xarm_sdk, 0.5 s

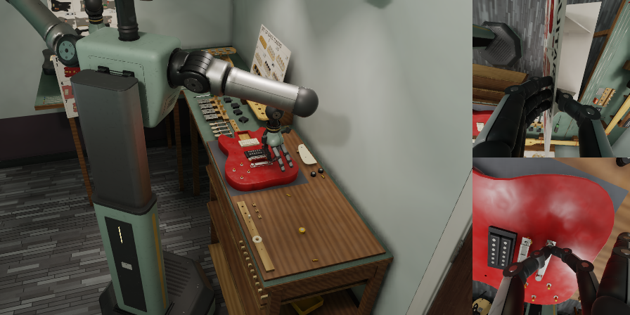R 350 -435 86, 0 0 -100, -53 -85 0, 0, tips 0 -9 145, 23 101 131, 0 6 147, -23 99 132. L 434 413 402, 5 5 -100, 72 69 8, 0, tips 0 9 144, 23 -6 146, 0 -6 146, -23 -6 146. Base. Camera -1059 -747 1122, 77 26 -59, 33 -94 2
right.set_servo_cartesian([349.6, -435.1, 86.2, 179.8, -0.2, -31.9])
right.set_gripper_position(0)
right.move_thumb(0.0, -8.9, 144.7)
right.move_index(23.0, 100.7, 130.9)
right.move_middle(0.0, 6.2, 146.7)
right.move_ring(-23.0, 98.9, 131.7)
left.set_servo_cartesian([433.7, 413.1, 401.6, 175.7, 0.1, 134.2])
left.set_gripper_position(0)
left.move_thumb(0.0, 9.1, 143.8)
left.move_index(23.0, -6.0, 145.7)
left.move_middle(0.0, -6.1, 145.7)
left.move_ring(-23.0, -6.0, 145.6)
base.move(0.0, 0.0, 0.0)

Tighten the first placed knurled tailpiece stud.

right.set_servo_cartesian([349.2, -434.6, 83.4, 180.1, -0.2, -81.3])
right.set_gripper_position(2)
right.move_thumb(0.0, -7.3, 144.1)
right.move_index(23.0, 100.8, 131.1)
right.move_middle(0.0, 4.0, 146.0)
right.move_ring(-23.0, 98.4, 132.3)
left.set_servo_cartesian([433.3, 413.0, 402.7, 175.6, 0.1, 134.2])
left.move_thumb(0.0, -12.7, 130.9)
left.move_index(23.0, 8.5, 138.2)
left.move_middle(0.0, 8.9, 137.7)
left.move_ring(-23.0, 8.1, 138.5)
base.move(-0.1, 0.0, 0.0)
